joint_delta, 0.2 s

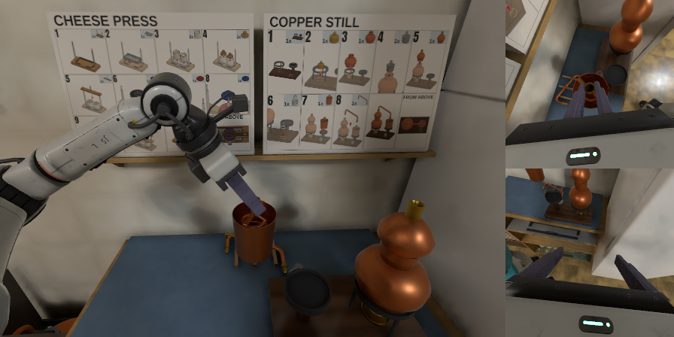R joints -9 59 61 137 -71 103 -5, 316 -322 1131, 51 46 -73, 67 -74 0, 128. L joints 68 74 -40 122 -89 87 18, 456 288 1116, 46 -25 -85, -48 -88 0, 23. Torso joints 391. Base. Head 37 26. Camera 143 56 1391, 71 54 -44, 60 -80 0

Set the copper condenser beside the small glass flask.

R503507502497506500504500 L545464465472534505429477 T496 B500500500
